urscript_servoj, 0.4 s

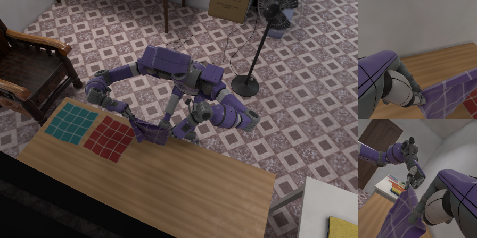R joints 101 55 -41 101 138 -66 -46, 473 -104 1107, 1 64 -77, 2 77 64, 0, tips 5 52 120, 20 34 119, 6 47 62, -10 43 56. L joints 126 63 -58 122 94 -71 69, 470 114 1107, -6 -57 -82, -99 10 0, 0, tips 15 -40 126, 17 -51 125, 7 -45 63, -10 -44 56. Torso joints 328. Base. Camera 983 375 2184, -48 -20 -86, -41 91 1
servoj([1.7676, 0.9656, -0.7189, 1.7582, 2.4057, -1.1557, -0.8027]) # right
rq_move(255) # right
set_thumb([0.005, 0.052, 0.120]) # right
set_index([0.020, 0.034, 0.119]) # right
set_middle([0.006, 0.047, 0.062]) # right
set_ring([-0.010, 0.043, 0.056]) # right
servoj([2.1941, 1.1047, -1.0160, 2.1240, 1.6424, -1.2458, 1.1967]) # left
rq_move(255) # left
set_thumb([0.015, -0.040, 0.126]) # left
set_index([0.017, -0.051, 0.125]) # left
set_middle([0.007, -0.045, 0.063]) # left
set_ring([-0.010, -0.044, 0.056]) # left
set_torso([0.328])
set_base([0.000, 0.000, 0.0000])

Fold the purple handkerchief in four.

servoj([1.7683, 0.9643, -0.7196, 1.7550, 2.4050, -1.1574, -0.8034]) # right
set_thumb([0.016, 0.058, 0.119]) # right
set_index([0.020, 0.035, 0.119]) # right
set_middle([0.006, 0.045, 0.063]) # right
set_ring([-0.010, 0.042, 0.056]) # right
servoj([2.1934, 1.1039, -1.0166, 2.1212, 1.6425, -1.2457, 1.1945]) # left
rq_move(254) # left
set_thumb([0.016, -0.057, 0.119]) # left
set_index([0.019, -0.036, 0.120]) # left
set_middle([0.007, -0.044, 0.063]) # left
set_ring([-0.010, -0.043, 0.056]) # left
set_base([-0.010, 0.026, 0.0031])
